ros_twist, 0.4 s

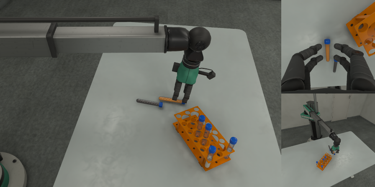R 693 855 52, -9 -7 -99, 63 -77 0, 31, tips 18 -24 146, 18 24 147, -18 23 146, -18 -23 146. Camera 1133 323 745, -55 43 -72, 61 79 0

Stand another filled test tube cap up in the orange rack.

twist: {linear: {x: -0.001, y: 0.000, z: -0.021}, angular: {x: 0.00, y: 0.00, z: 0.00}}
gripper: {position: 0.031}
thumb: {thumb_x: 0.000, thumb_y: 0.000, thumb_z: 0.000}
index: {index_x: 0.000, index_y: 0.000, index_z: 0.000}
middle: {middle_x: 0.000, middle_y: 0.000, middle_z: 0.000}
ring: {ring_x: 0.000, ring_y: 0.000, ring_z: 0.000}
